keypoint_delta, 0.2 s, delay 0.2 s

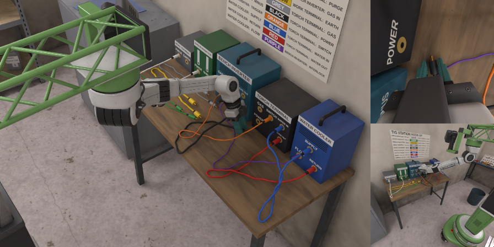R 221 1244 1288, 31 93 -19, -52 0 -85, 29. Base. Camera 2085, -1 68 73, 100 2 0

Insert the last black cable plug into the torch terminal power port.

R483500510497501496502501504 B500500500
